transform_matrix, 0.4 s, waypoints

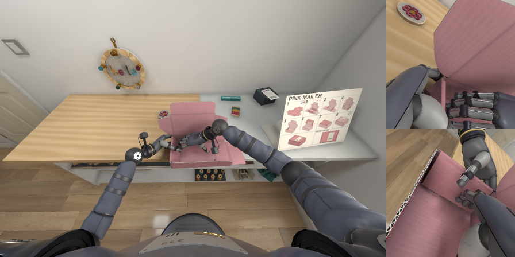R 480 -1 21, 1 4 -100, 8 100 4, 96, tips 15 -29 113, 22 121 114, 4 123 114, -13 124 110, -29 119 90. L 509 82 58, 9 -94 -33, -94 -19 27, 96, tips 15 12 123, 23 -106 124, 6 -106 126, -10 -40 66, -21 -39 59. Base. Head 0 50. Camera 127 0 631, 64 0 -77, 0 -100 0
right matrix: -0.996 0.084 0.006 0.480 0.084 0.996 0.035 -0.001 -0.003 0.036 -0.999 0.021; gripper: 0.096; thumb: 0.015 -0.029 0.113; index: 0.022 0.121 0.114; middle: 0.004 0.123 0.114; ring: -0.013 0.124 0.110; little: -0.029 0.119 0.090
left matrix: 0.319 -0.944 0.091 0.509 -0.282 -0.186 -0.941 0.082 0.905 0.274 -0.326 0.058; gripper: 0.096; thumb: 0.015 0.012 0.123; index: 0.023 -0.106 0.124; middle: 0.006 -0.106 0.126; ring: -0.010 -0.040 0.066; little: -0.021 -0.039 0.059
base: 0.000 0.000 0.000
head: 0.001 0.873

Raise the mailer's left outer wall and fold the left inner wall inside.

right matrix: -0.996 0.084 0.006 0.480 0.084 0.996 0.029 0.009 -0.003 0.029 -1.000 0.017; middle: 0.004 0.123 0.115
left matrix: 0.310 -0.946 0.093 0.509 -0.264 -0.180 -0.948 0.080 0.913 0.270 -0.305 0.056; gripper: 0.095; thumb: 0.015 0.011 0.123; index: 0.023 -0.105 0.124; ring: -0.010 -0.040 0.067
head: 0.003 0.872
